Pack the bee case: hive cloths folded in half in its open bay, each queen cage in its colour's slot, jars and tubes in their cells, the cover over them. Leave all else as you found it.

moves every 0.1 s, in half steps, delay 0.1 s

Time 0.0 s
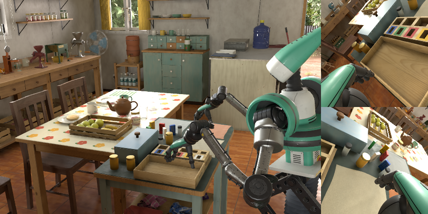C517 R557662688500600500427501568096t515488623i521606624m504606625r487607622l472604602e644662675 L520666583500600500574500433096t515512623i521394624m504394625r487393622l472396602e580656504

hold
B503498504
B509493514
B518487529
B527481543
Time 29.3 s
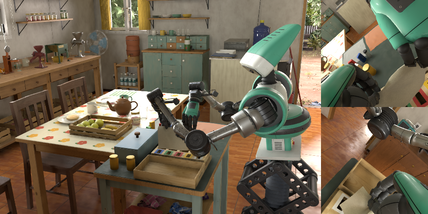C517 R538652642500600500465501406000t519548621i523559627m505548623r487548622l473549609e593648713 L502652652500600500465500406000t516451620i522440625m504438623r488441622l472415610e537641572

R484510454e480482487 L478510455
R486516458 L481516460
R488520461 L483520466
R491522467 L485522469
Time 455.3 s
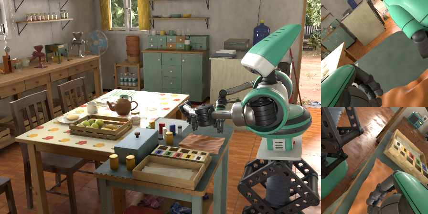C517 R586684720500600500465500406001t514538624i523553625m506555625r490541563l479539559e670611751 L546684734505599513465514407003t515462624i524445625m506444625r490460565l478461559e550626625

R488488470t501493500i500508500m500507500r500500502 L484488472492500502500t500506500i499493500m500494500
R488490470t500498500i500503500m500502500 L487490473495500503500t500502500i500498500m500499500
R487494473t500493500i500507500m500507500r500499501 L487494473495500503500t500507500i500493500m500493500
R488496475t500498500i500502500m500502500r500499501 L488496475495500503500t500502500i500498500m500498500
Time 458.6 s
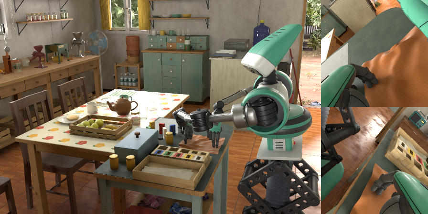C517 R578696701500600500465500406055t515511624i524582625m507582625r490540566l479539560e657620753 L536696718500600501465500406057t515491624i524419626m506418625r490460566l478461560e545630617

Ri500495500m500495500 Li500505500m500505500
Rt500505500m500495500 Li500505500
Ri500495500 Li500505500m500505500
Rt500505500i500495500m500495500 Lt501495500i500506500m500505500
Rm500495500 Lm500505500
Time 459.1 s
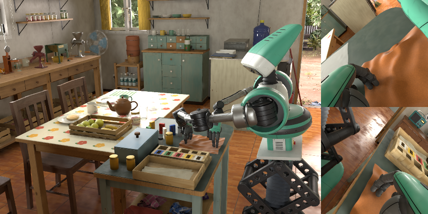C517 R578696701500600500465500406051t515513625i524581625m507577625r490540566l479539560e657620753 L536696718500600501465500406052t514490625i524423626m506421625r490460566l478461560e545630617

Ri500495500m500495500 Li500506500m500505500
Rt500505500i500495500 Lt500495500i500507500m500505500
Ri500495500m500499500 Lt500495500m500505500
Rt500505500i500494500 Lt500495500i499502499m500505500
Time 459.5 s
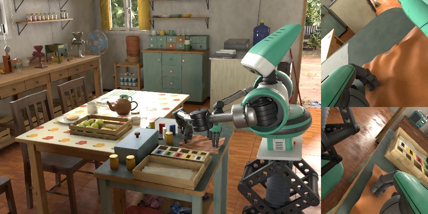C517 R578696701500600500465500406046t515516625i524578626m507576626r490540566l479539560e657620753 L536696718500600501465501406046t515487625i524425626m506427625r490460566l478461560e545630617

Lt500494500m500505500
R502506504t500505500i499499500 Lm500505500
Rt500505500 Lm500501500
Rt500505500 Lt500494499
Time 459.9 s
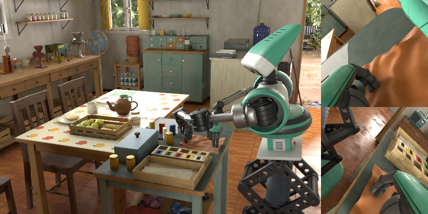C517 R578696701500600500465500406044t514519625i524579626m507576626r490540566l479539560e657620753 L536696718500600501465501406041t515484625i523427625m506428626r490460566l478461560e545630617

Rt501506500 Lt500494499
Ri500499500
Rt501507499 Lt500495500
Rt501508498i500496499m499496499 Lt500496500
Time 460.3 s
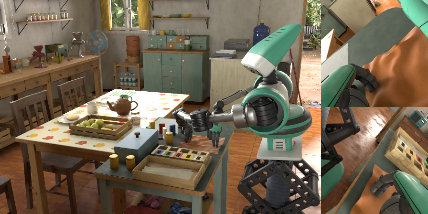C517 R578696702500600500465500406043t514520625i524580626m507577626r490540566l479539560e657620753 L536696718500600501465501406037t515479624i523427625m506428625r490460566l478461560e545630617

Rt502516496i499492499m499492498r500500498l500500498
Rt502521494i499488498m499488497r500500497l501500497 Lt500495500m500501500
Rt502519494i499487498m500490497
Rt501513496i499487498m500493498r500500497l501501497 Lt500495500m500501500
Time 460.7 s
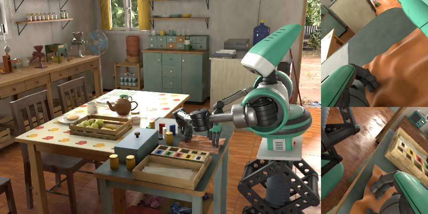C517 R578696701500600500465500406019t516538621i523576625m506568623r490540564l479539558e657620753 L536696718500600501465501406036t515478625i523427625m506427626r490460566l478461560e545630617

Rt500507498i499490498m500495499r500500497 Lt500494500
Rt500504500i499491499m500496500l500500498
Rt500504500i500492499m500496500r500500497l500500498 Lt501493499i500502500m500504499l500500499
Rt500504499i500493499m500496499l500500498 Lt501484496i500507499m500508498r500500497l501500497
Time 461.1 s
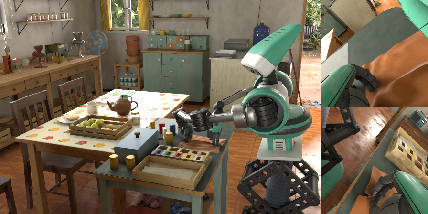C517 R578696701500600500465500406002t517547618i523567624m506561622r490540561l479540555e657620753 L536696718500600500465500406035t515477625i523427625m506427626r490460566l478461560e545630617

Rt500505498i500492498m500495499r500501497l500501498 Lt502476493i499511498m500512496
Rt500506498l500501498 Lt502475493i499510498m500510497r500500497
Ri499492498m500496499 Li499509498m500507497r500500497l501500497
Rt501506498i499492499m500496499r499501499 Lm500505499r500500497
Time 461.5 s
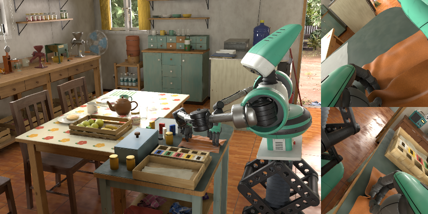C517 R578696702500600500465500406000t517548619i524564624m506559622r490541558l479541552e657620753 L536696718500600500465500406003t517455619i523435624m506439622r490460563l479461557e545630618

Rt501506498m500495499l500501499 Lt500496499i500507499m500504500r500500497
Rt501507497i499492498 Lt500496499i500506499m500505500r500500497l500500498
Rt501508497i499491498m500494498r500501499 Lt500495499i500507499m499506499l500500498
Rt501509497 Lt500493498i499507498m499507498r500499497l500499498
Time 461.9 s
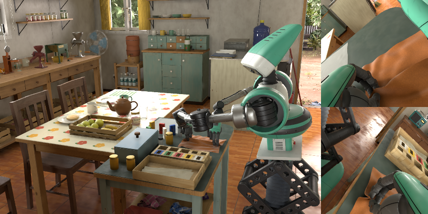C517 R578696701500600500465500406000t517548620i523563624m506558623r490541557l478542551e657620753 L536696718500600501465501406000t517453619i523439624m506441623r490460560l479461554e545630618

Rr500501499 Lt500492497i499508498l500499498
R502504504t501509496i499491497m499493497r500501499 Lm500507497
R502502504t501510496i499490497m499493497 L497502499t500492497i499509498r499499499l500499499
L497500499m500507497
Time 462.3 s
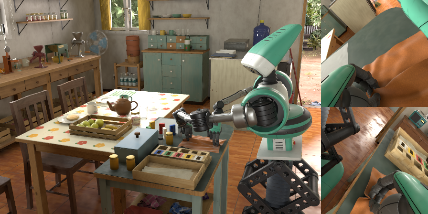C517 R578696702500600500465500406000t516549620i524563625m506558623r490543556l478542551e657620753 L536696718500600501465501406000t517453620i523439625m506442624r490459557l479460552e545630618

R501500502 Lt500491496i499509497m500508497r499499499l500499499
Rm500492497 L499500498t500490496i499509497r500499499l500499499
R501500502 L499498498m500508497
R501498502t501510495i498491497 Li499509497r500499499
hold
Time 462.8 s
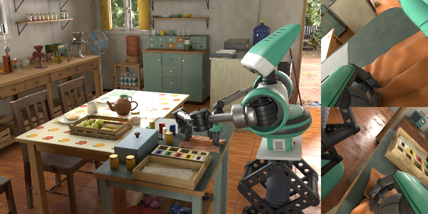C517 R578696702500600500465500406000t516549621i524562625m506558624r490543556l478542551e657620753 L536696718500600500465500406000t518453620i523440625m506442624r490458556l478458551e545630617

Ri498491497 Li499510497
L500498500r500499500
R500498500 Lt500489495m499508496
R500496500 L500496500
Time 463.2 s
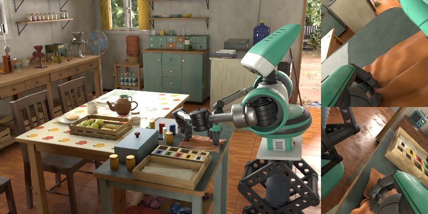C517 R578695702500600500465500406000t516548620i524561625m506557624r490543556l478542551e657620753 L536695718500600500465500406000t518453621i524440625m506443624r490457556l478458551e545630617

R500490500 L500488500
R500480500 L500480500m500507497
R500470500 L502472499
R502464499 L502464499
